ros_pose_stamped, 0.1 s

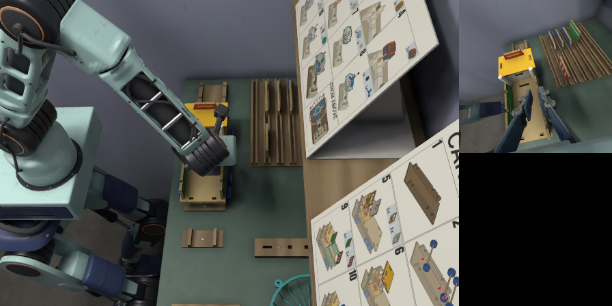R 405 71 130, -1 59 -81, 100 0 -1, 18. Base. Camera 515 -562 1024, -8 57 -82, 100 3 -7
pose: {position: {x: 0.4051, y: 0.0708, z: 0.1303}, orientation: {x: -0.673, y: -0.671, z: -0.215, w: 0.225}}
gripper: {position: 0.0176}
base: {forward: 0.0000, left: 0.0000, turn_left: 0.000}

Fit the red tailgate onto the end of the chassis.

pose: {position: {x: 0.4390, y: 0.0991, z: 0.1254}, orientation: {x: -0.691, y: -0.689, z: -0.153, w: 0.158}}
base: {forward: -0.0002, left: -0.0002, turn_left: 0.000}
